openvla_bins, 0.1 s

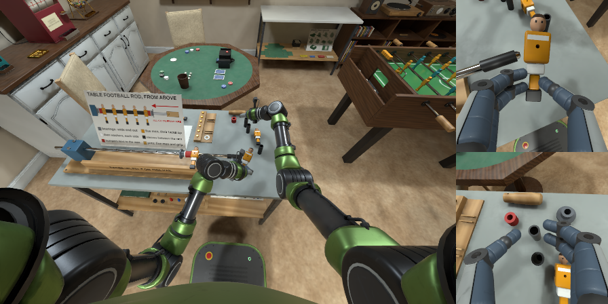R 116 -209 947, -17 -15 97, 98 -9 16, 33, tips 0 -25 145, 12 24 146, -12 25 147. L 65 62 743, 29 -7 95, 88 42 -24, 15, tips 0 18 145, 12 -15 145, -12 -13 146. Base. Camera 1543, 0 -57 -82

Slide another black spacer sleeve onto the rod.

128 127 130 129 130 125 65 128 128 128 128 128 128 128 128 128 135 127 131 109 116 119 1 128 128 128 128 128 128 128 128 128 128 128 128
